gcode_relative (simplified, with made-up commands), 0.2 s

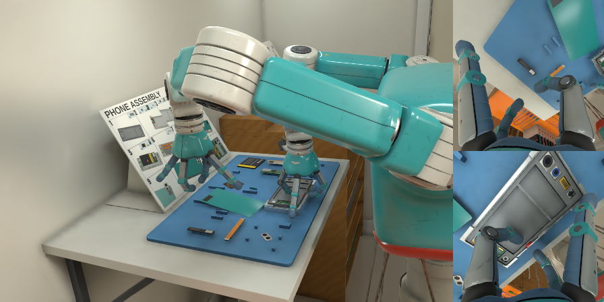R 302 12 29, 0 -11 -99, -100 2 0, 26, tips 0 -20 111, 92 0 112, 0 20 111, -95 0 110. L 481 207 126, -1 0 -100, -2 -100 0, 26, tips 0 20 111, 94 0 110, 0 -20 111, -96 0 109. Base. Camera 83 892 480, 40 -85 -33, -91 -39 -9

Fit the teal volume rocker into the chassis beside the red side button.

T1 G91 G1 X-0.1 Y0.1 Z0.8 A0.0 B0.0 C0.0 S26.8
T1 M100 (thumb) 0.0 -2.0 0.0
T1 M100 (index) -0.9 0.0 0.8
T1 M100 (middle) 0.0 2.4 0.0
T2 G91 G1 X0.0 Y0.0 Z0.0 A0.0 B0.0 C0.0 S26.0
